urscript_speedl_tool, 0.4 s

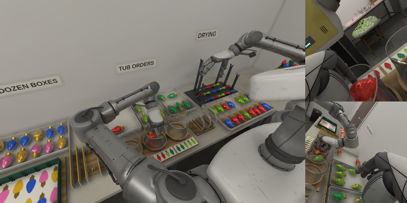R 349 372 725, -17 99 -1, -98 -17 -8, 104, tips 9 -10 133, 25 112 135, 7 113 135, -11 113 131. L 26 610 481, 9 98 -19, -41 21 89, 21, tips 14 -25 134, 16 -76 135, 7 -48 68, -11 -47 60. Base. Camera 685, 1 62 78, 100 -2 0

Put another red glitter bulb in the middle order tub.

speedl(in_tool([0.000, 0.000, 0.000, 0.00, 0.00, 0.00]), a=5) # right
rq_move(0) # right
set_thumb([0.000, 0.000, 0.000]) # right
set_index([0.000, 0.000, 0.000]) # right
set_middle([0.000, 0.000, 0.000]) # right
set_ring([0.000, 0.000, 0.000]) # right
speedl(in_tool([0.000, 0.001, 0.009, 0.05, 0.00, 0.01]), a=5) # left
rq_move(241) # left
set_thumb([0.000, 0.000, 0.000]) # left
set_index([0.000, 0.000, 0.000]) # left
set_middle([0.000, 0.000, 0.000]) # left
set_ring([0.000, 0.000, 0.000]) # left
set_base([0.000, 0.000, 0.000])
